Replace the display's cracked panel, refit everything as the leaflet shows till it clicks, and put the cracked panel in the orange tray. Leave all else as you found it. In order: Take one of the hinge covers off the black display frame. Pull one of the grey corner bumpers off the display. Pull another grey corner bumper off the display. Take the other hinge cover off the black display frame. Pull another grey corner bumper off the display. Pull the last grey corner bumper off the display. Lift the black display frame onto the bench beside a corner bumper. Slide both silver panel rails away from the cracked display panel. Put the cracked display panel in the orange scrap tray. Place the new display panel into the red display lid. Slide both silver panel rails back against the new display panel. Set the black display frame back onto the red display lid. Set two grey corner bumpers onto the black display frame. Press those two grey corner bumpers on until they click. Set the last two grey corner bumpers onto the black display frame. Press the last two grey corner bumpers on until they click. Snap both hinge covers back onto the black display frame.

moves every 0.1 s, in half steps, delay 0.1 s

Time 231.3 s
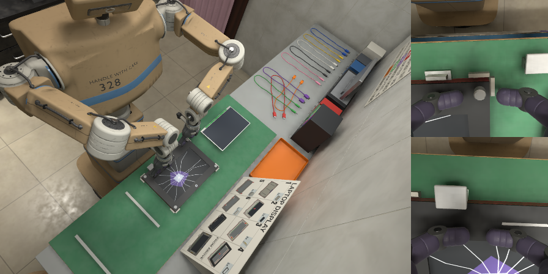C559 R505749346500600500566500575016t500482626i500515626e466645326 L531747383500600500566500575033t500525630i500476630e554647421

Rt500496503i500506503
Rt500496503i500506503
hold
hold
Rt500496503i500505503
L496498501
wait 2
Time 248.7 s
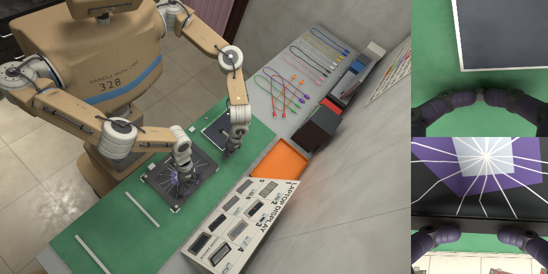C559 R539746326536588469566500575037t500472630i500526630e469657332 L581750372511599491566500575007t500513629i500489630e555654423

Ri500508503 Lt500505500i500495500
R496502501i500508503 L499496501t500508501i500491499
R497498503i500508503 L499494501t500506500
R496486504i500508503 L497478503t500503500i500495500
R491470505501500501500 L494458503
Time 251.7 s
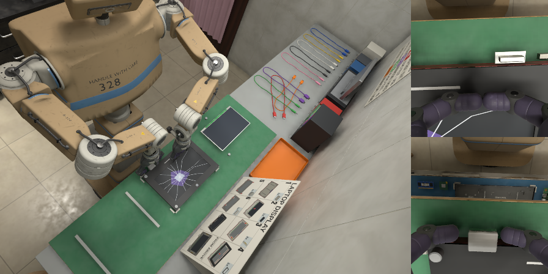C559 R492750348500600500567500575042t500471630i500529631e459654315 L522748365501600501566499575002t500512624i500493624e541654408

R499496501 Lt500512508i500484507
Lt500511508i500486507
Lt500511508i500488506
Lt500511508i500489506
L500498503t500511507
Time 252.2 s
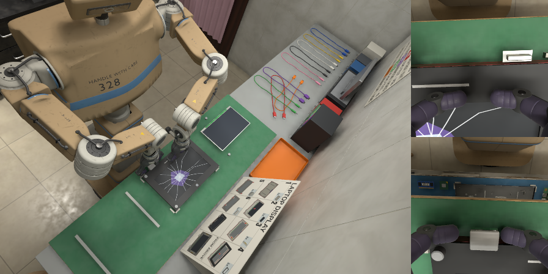C559 R492749348500600500567500574042t500471630i500529631e459654315 L521747364501600500566500575024t500519628i500479629e540653407

L500500503t500510507i500492505
Li500495504
Lt500506504i500498503
Lt500505504i500499502
Rt500506500i500495500 L503506506t500508503i500497502
L503502506t500507502i500497501
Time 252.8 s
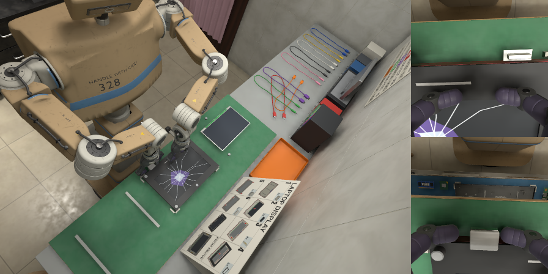C559 R492749348500600500567500574042t500471630i500529631e459654315 L521746364501600500566500575033t500524632i500474633e540653407

R499496501i500495500 L504500507
Rt500503500i500500499 L507500510t500504502i500499500
R499496501 L508500512t500498498i500505497
Rt500497500i500499499 L508500512t500493496i500513494
R499496501500498500500t500499499i500494498 L504500510499500501500t500488494i500518491
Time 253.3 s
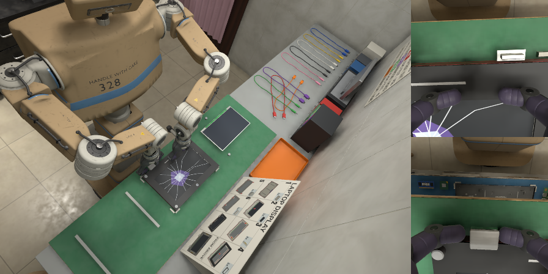C559 R492749348500600500567500574033t500478630i500527630e459654315 L522746365501600500566499575035t500527631i500475632e541652408

R499496501t500503497i500487496 Lt500488494i500518491
Rt500509495i500482492 Lt500502502i500494503
Rt500509496i500483492
Rt500510497i500485493
Lt500503501
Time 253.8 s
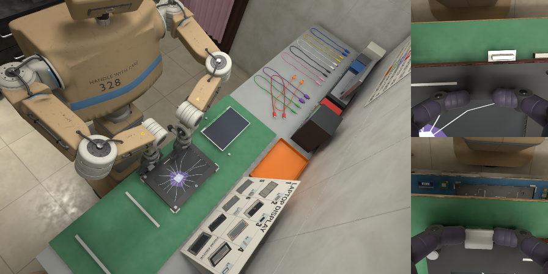C559 R492749348500600500566500575024t500479628i500520629e459654315 L522746366500600500566500575024t500522630i500481630e543653409

Ri500484493 L500498503
Rt500510496i500482492 L501498504
Ri500482491
hold
L499498501
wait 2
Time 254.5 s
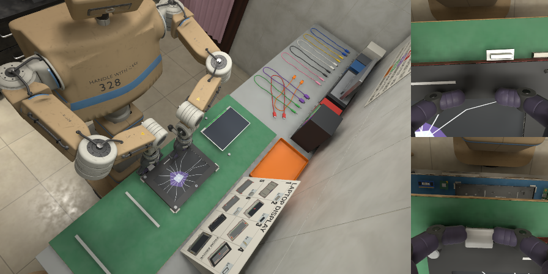C559 R492749348500600500566500575023t500480629i500520630e459654315 L523746366500600500566500575030t500524630i500477631e543653410

L497506500
L494514497
L496516498
R499496501 L497516500
R499490501 L499516501i500498502
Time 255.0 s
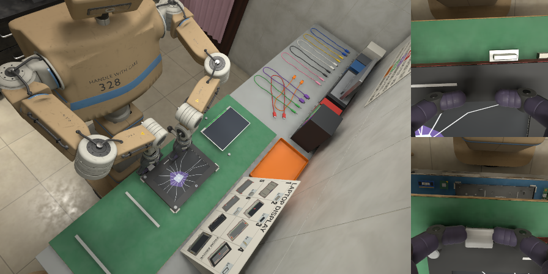C559 R492749348500600500566500575023t500480629i500520630e459654315 L522748366500600500566500575028t500524628i500479629e542654409

R499480501 L499514501501500501500
R496462498 Lt500500503i500497503
R490452492 L497514503500500500500t500500504i500497504
R467464476 Li500496504
R443482455
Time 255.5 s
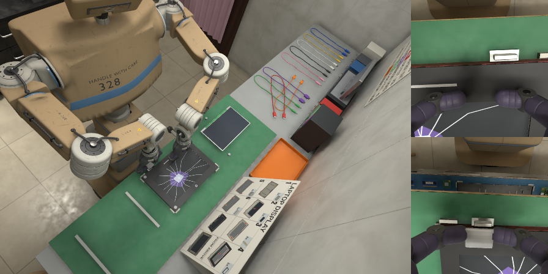C559 R490741347500600500566500575023t500480629i500520630e458649313 L522748366500600500566500575028t500523628i500479628e542654408

R426492443 Lt500500505i500496505
R425498441 Li500496505
R438512453e441500459
R459528470 Li500495505
R478534482 Li500494505
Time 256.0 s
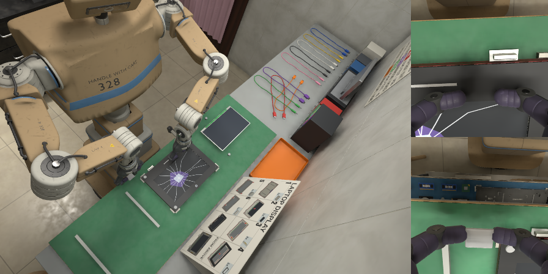C559 R472743332500600500566500575023t500480629i500520630e440649298 L522748366501600500566499575028t500523629i500479629e541654408

R492534494500502500500 Lt500501504
R499526501
R500520503500500500500 Lt500501505i500493506
R500510503
hold
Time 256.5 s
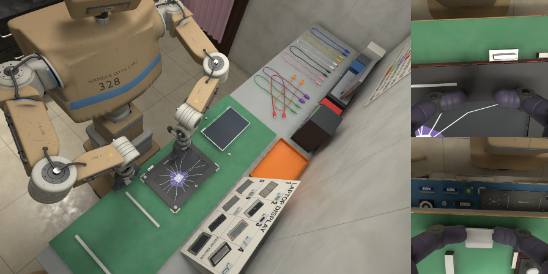C559 R471750331500600500566500575023t500480629i500520630e439654298 L522748366501600500566499575028t500523630i500478630e541654408

Li500492506
Lt500502504
Rt500509496i500485493
R500500500t500503499i500494498 Li500491506
Rt500499500i500501500
Rt500497500i500503500
R499498501t500496500i500503500 Lt500503505i500490506
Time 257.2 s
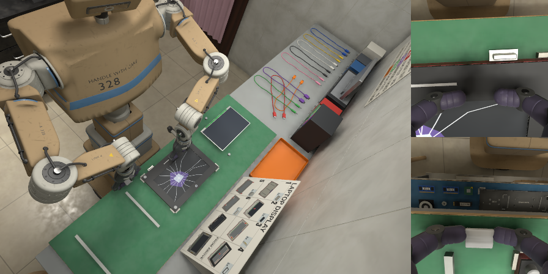C559 R471750331500600500566500575026t500479629i500521631e439654298 L522748366501600500566499575028t500523630i500478630e542654408

hold
R500494503i500502500
R500476503 Lt500503504i500489506
R501458501
R522454507t500500501 Lt500504504
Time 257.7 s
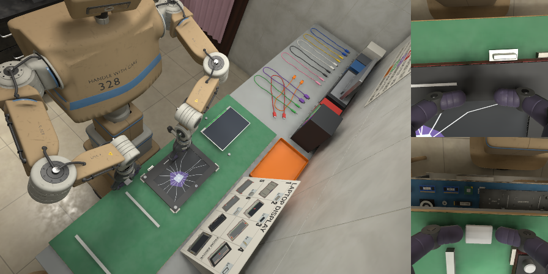C559 R471747331500600500566500575032t500475629i500524631e439653298 L522748366501600500566499575028t500523630i500478630e542654408

R548460514 Li500488506
R567476520
R577492522 Li500487506
R555512515
R524526508
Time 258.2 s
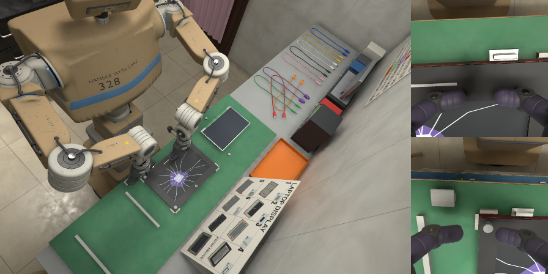C559 R487741335500600500566500575032t500475630i500524631e449648304 L522748366500600500566500575028t500523630i500478630e542654408

R503528503 Li500486506
R499522501
R499512501 Lt500505505
hold
Li500486507
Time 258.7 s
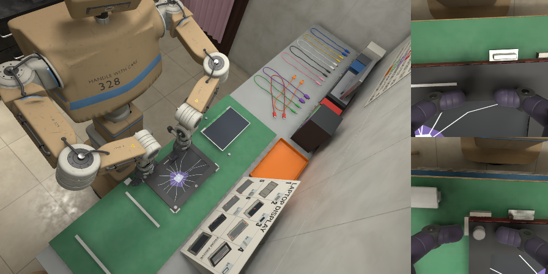C559 R488747336500600500566500575032t500475630i500524631e451653307 L522748366500600500566500575029t500523630i500477630e542654408

hold
Rt500505500i500495500 Li500486507
hold
Ri500495500
Rt500503500i500495500 Li500485507
Ri500495500 Lt500506505
Rt500503500i500495500
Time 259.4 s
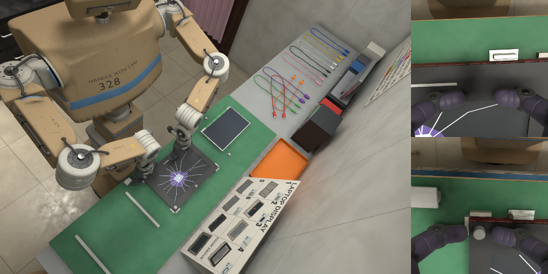C559 R488747336500600500566500575022t500480630i500519631e451653307 L522748366500600500566500575029t500523630i500477630e542654408

Rt500503500i500495500
Rt500504500i500495500
Rt500504500i500495500
Rt500504500i500499500
Rt500504500
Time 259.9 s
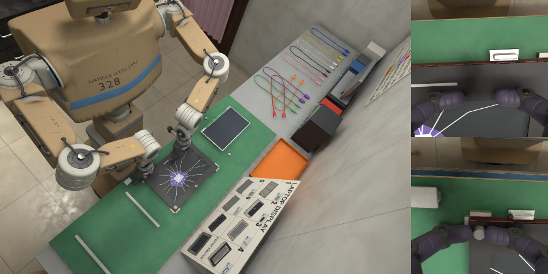C559 R488747336500600500566500575011t500485631i500512631e451653307 L522748365500600500566500575029t500523630i500477630e542654408

Rt500504497i500491495
Rt500510492i500481487
Rt500514488i500474480 Li500485507
Rt500514490i500475482
R499490499i500475483 Lt500506504
R499480499t500510494i500480488
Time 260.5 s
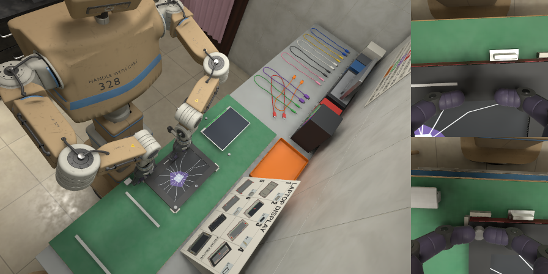C559 R488747336500600500566500575007t500488629i500511630e451653307 L522748365500600500566500575030t500523630i500477630e542654408

R488468492i500482489e491474490 Li500484508
R472462485e475466479
R449472468t500507495i500486491 Lt500505504
R427488453t500509494i500483489
R418498445t500511493i500481487
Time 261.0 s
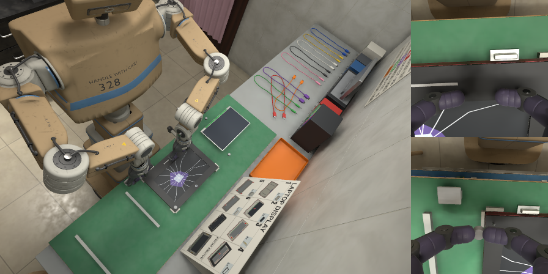C559 R482740331501600500567500575007t500487630i500511631e445647302 L522748365500600500566500575030t500524630i500477630e542654408

R418500445t500508495i500485491
R427510453t500507496i500487492
R442522463 Lt500504504
R467532479
R489534494
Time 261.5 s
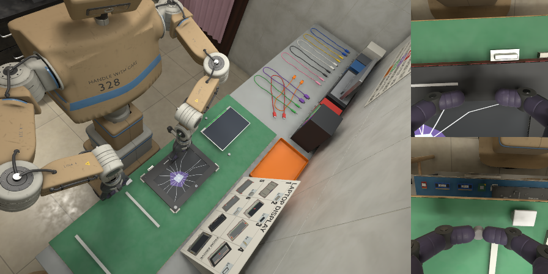C559 R461744317501600501566499575007t500487630i500511631e423649291 L522748365500600500566500575030t500524630i500477630e542654409

R500530500
R503522503
R500510503
Re504496502 Lt500503503
R500498503
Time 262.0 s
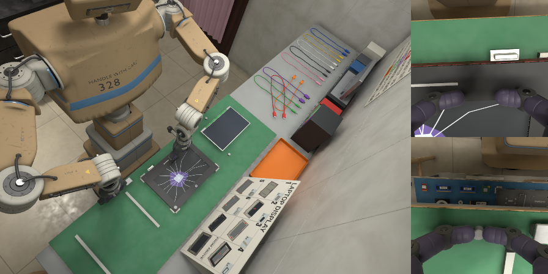C559 R461750317500600500566500575007t500487630i500511631e423653291 L522748365500600500566500575030t500524630i500477630e542654409

hold
Li500483508
hold
hold
R501498501 Li500483509
hold
Lt500502503
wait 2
R500498503t500504498i500492496 L498520504t500506503i500479508
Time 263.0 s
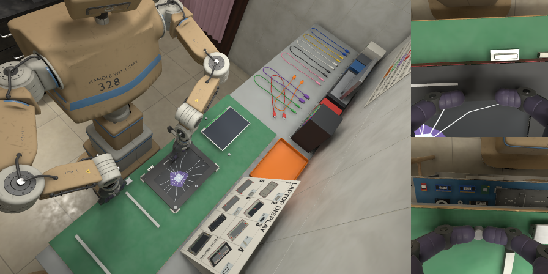C559 R461750317500600500566500575007t500487630i500511631e424652291 L522748365500600500566500575030t500524630i500477630e542654409

R500500503t500501500i500499500
Rt500498500i500502500 Lt500507503i500478508
R501496501t500496500i500504500 Li500477508
Rt500491500i500509500 L498518504t500507503i500477507
R500490503i500509499 L498514504
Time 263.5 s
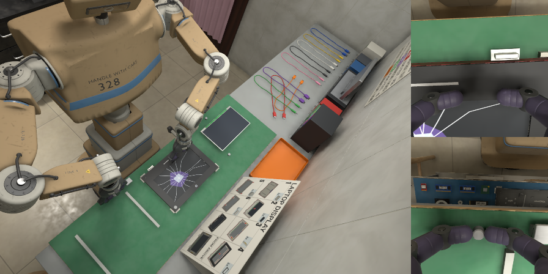C559 R461750317500600500566500575013t500484630i500513631e424652291 L522748365500600499566501575034t500526630i500475630e542654409

R500470503t500497500i500506500 L498498504i500478507
R507452502 L501480501
R537454496497500497500 L511470485496500493500t500501500i500490502
R570468490496500496500 L524468464489500485500t500493496i500516493
R593482486494500497500 L536480451482500481500t500488494i500529488
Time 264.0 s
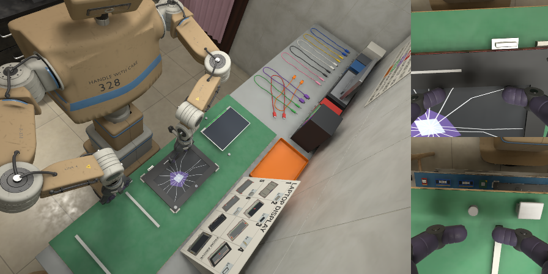C559 R467742316502600499566499575025t500479630i500521631e425648292 L524743362503600497567500575058t500531632i500457636e542651409

R603492485494500497500 L544492441480500478500t500499499i500509496
R608496485495500494500i500499500e575500537 L547498436480500478500t500501501i500503500
R610498484493500493500 L547498433478500476500t500504502
R608498482493500493500 L547498433477500475500e468506480
R607496484493500493500 L544498436478500476500e468512483
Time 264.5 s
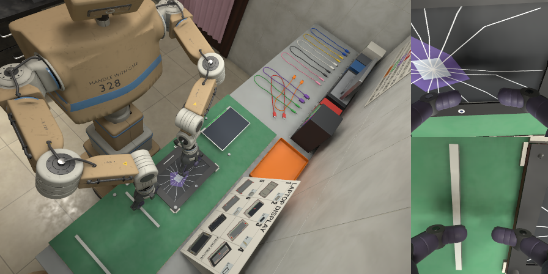C559 R495741311505600495566500575024t500479630i500520631e444647301 L537742344522595480566500575036t500527630i500474630e536651404

R607498484493500493500 L537508445481500479500e471530486
R600502485493500493500 L527522462487500485500e476544492
R573512491495500494500 L515528481492500491500
R540524496 L504526496
R514528498 L497522503
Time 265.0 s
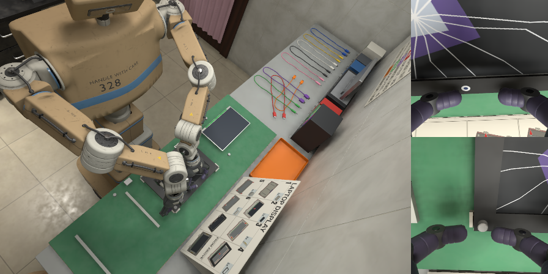C559 R520743307509599492567500575024t500479630i500520631e463651319 L545747333535589470566499575036t500527630i500474631e529657401

R501522499497500497500 L497520506e498524507
R497512500 Lt500499501e500528506
R497504500 Li500499503
R499500501
Lt500499503i500499504
